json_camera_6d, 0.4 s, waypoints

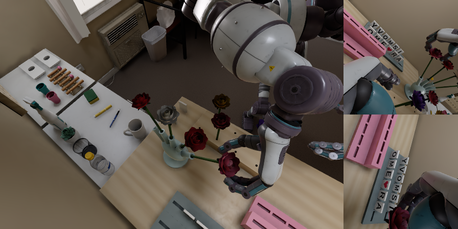R 152 132 489, -59 29 75, 26 95 -16, 58, tips 22 17 153, 30 95 154, 6 95 154. L 477 35 578, -77 -38 52, 48 -87 8, 119, tips 21 14 152, 30 -130 154, 6 -130 154. Base. Camera 807, -11 -53 -84
{"right": {"position": [0.152, 0.132, 0.489], "rotation": [0.763, -0.099, 0.638, 0.259, 0.952, -0.162], "gripper": 0.058, "thumb": [0.022, 0.017, 0.153], "index": [0.030, 0.095, 0.154], "middle": [0.006, 0.095, 0.154]}, "left": {"position": [0.477, 0.035, 0.578], "rotation": [-0.421, -0.310, -0.853, 0.483, -0.872, 0.078], "gripper": 0.119, "thumb": [0.021, 0.014, 0.152], "index": [0.030, -0.130, 0.154], "middle": [0.006, -0.130, 0.154]}, "base": [0.000, 0.000, 0.000]}

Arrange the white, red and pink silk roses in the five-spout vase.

{"right": {"position": [0.147, 0.134, 0.500], "rotation": [0.765, -0.099, 0.636, 0.260, 0.951, -0.165], "gripper": 0.043, "thumb": [0.022, 0.027, 0.152], "index": [0.030, 0.089, 0.153], "middle": [0.006, 0.091, 0.154]}, "left": {"position": [0.477, 0.035, 0.578], "rotation": [-0.421, -0.310, -0.853, 0.483, -0.872, 0.078], "gripper": 0.119, "thumb": [0.021, 0.013, 0.152], "index": [0.030, -0.130, 0.154], "middle": [0.006, -0.130, 0.154]}, "base": [0.000, 0.000, 0.000]}
